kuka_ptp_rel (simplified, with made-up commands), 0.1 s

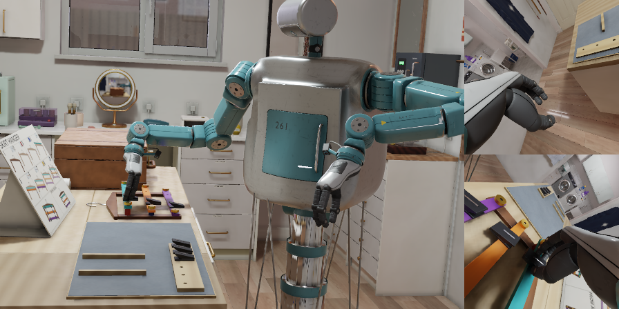R joints -33 34 50 98 87 -76 -88, 237 -536 60, 20 -11 -97, 69 72 6, 18, tips 14 31 124, 24 63 125, 5 64 125. L joints 84 71 -99 132 39 -65 74, 419 273 172, 0 1 -100, -100 0 0, 34, tips 15 -22 124, 23 -72 125, 7 -72 125. Torso joints 414. Base. Camera 1704 911 530, -81 -57 -15, -58 81 5

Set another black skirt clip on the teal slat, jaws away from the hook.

R: PTP_REL {A1 -0.12, A2 0.19, A3 -0.13, A4 0.42, A5 -0.22, A6 -0.12, A7 0.80}
R: GRIP(2.8)
R: SET_thumb({thumb_x -0.8, thumb_y -2.8, thumb_z 1.5})
R: SET_index({index_x -0.1, index_y 1.3, index_z 0.7})
R: SET_middle({middle_x 0.1, middle_y 1.5, middle_z 0.6})
L: PTP_REL {A1 -0.03, A2 0.12, A3 -0.02, A4 0.02, A5 -0.03, A6 0.11, A7 -0.04}
L: GRIP(34.1)
